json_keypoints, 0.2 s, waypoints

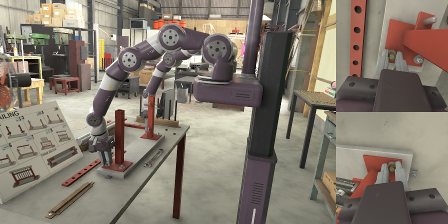R 481 -271 46, -9 25 -96, 16 -95 -26, 18. L 484 204 45, -8 -27 -96, -100 -1 8, 18. Base. Camera -32 1077 527, 27 -93 -24, -96 -29 5
{"right": {"points": [492.2, -301.7, 161.2, 477.9, -253.5, 50.6, 483.9, -289.3, 40.6]}, "left": {"points": [493.8, 235.5, 160.7, 465.1, 203.5, 47.0, 503.5, 203.8, 43.8]}, "base": [0.0, 0.0, 0.000]}

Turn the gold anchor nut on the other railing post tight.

{"right": {"points": [491.8, -301.5, 160.8, 484.1, -247.9, 51.1, 474.0, -293.2, 40.1]}, "left": {"points": [494.1, 234.6, 160.8, 461.9, 211.2, 45.0, 507.7, 194.6, 45.9]}}
